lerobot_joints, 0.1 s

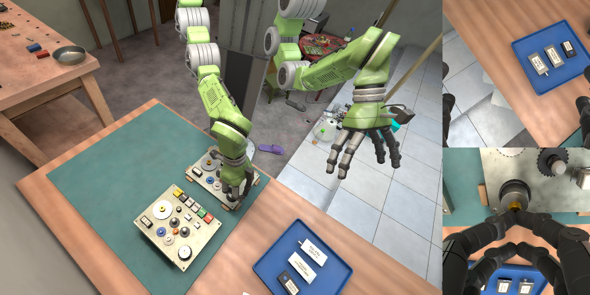R joints -36 48 19 33 42 -107 -92, 589 214 923, 8 24 -97, -95 30 0, 0, tips 18 -6 147, 18 6 147, -18 6 146, -18 -7 146. L joints 31 -17 84 74 42 -125 136, 509 469 1120, 53 36 -77, 56 -83 0, 126, tips 18 74 147, 18 -74 147, -18 -74 147, -18 74 147. Torso joints 712. Base. Camera 886 219 1518, -58 -16 -80, -35 93 8
{"right_j1.pos": -35.7, "right_j2.pos": 47.5, "right_j3.pos": 19.4, "right_j4.pos": 32.9, "right_j5.pos": 42.4, "right_j6.pos": -106.6, "right_j7.pos": -92.5, "right_grip.pos": 0, "right_thumb_x.pos": 18.2, "right_thumb_y.pos": -6.0, "right_thumb_z.pos": 147.3, "right_index_x.pos": 18.4, "right_index_y.pos": 6.2, "right_index_z.pos": 147.2, "right_middle_x.pos": -18.4, "right_middle_y.pos": 6.4, "right_middle_z.pos": 146.3, "right_ring_x.pos": -18.4, "right_ring_y.pos": -6.6, "right_ring_z.pos": 146.4, "left_j1.pos": 31.5, "left_j2.pos": -16.9, "left_j3.pos": 83.5, "left_j4.pos": 73.6, "left_j5.pos": 41.7, "left_j6.pos": -124.6, "left_j7.pos": 135.5, "left_grip.pos": 100, "left_thumb_x.pos": 18.4, "left_thumb_y.pos": 74.0, "left_thumb_z.pos": 146.6, "left_index_x.pos": 18.4, "left_index_y.pos": -74.1, "left_index_z.pos": 146.5, "left_middle_x.pos": -18.4, "left_middle_y.pos": -74.1, "left_middle_z.pos": 146.5, "left_ring_x.pos": -18.4, "left_ring_y.pos": 74.1, "left_ring_z.pos": 146.5, "t1.pos": 711.9, "forward.pos": 0.0, "left.pos": 0.0, "turn_left.pos": 0.0}

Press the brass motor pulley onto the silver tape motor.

{"right_j1.pos": -35.6, "right_j2.pos": 47.8, "right_j3.pos": 16.4, "right_j4.pos": 32.3, "right_j5.pos": 40.5, "right_j6.pos": -102.5, "right_j7.pos": -94.9, "right_grip.pos": 0, "right_thumb_x.pos": 18.2, "right_thumb_y.pos": 7.0, "right_thumb_z.pos": 140.8, "right_index_x.pos": 18.4, "right_index_y.pos": -11.6, "right_index_z.pos": 137.7, "right_middle_x.pos": -18.4, "right_middle_y.pos": -8.6, "right_middle_z.pos": 138.6, "right_ring_x.pos": -18.4, "right_ring_y.pos": 8.4, "right_ring_z.pos": 138.6, "left_j1.pos": 31.3, "left_j2.pos": -16.3, "left_j3.pos": 83.2, "left_j4.pos": 73.0, "left_j5.pos": 41.5, "left_j6.pos": -124.3, "left_j7.pos": 135.4, "left_grip.pos": 100, "left_thumb_x.pos": 18.4, "left_thumb_y.pos": 74.0, "left_thumb_z.pos": 146.6, "left_index_x.pos": 18.4, "left_index_y.pos": -74.1, "left_index_z.pos": 146.5, "left_middle_x.pos": -18.4, "left_middle_y.pos": -74.1, "left_middle_z.pos": 146.5, "left_ring_x.pos": -18.4, "left_ring_y.pos": 74.1, "left_ring_z.pos": 146.5, "t1.pos": 711.7, "forward.pos": 0.0, "left.pos": -0.1, "turn_left.pos": 0.0}
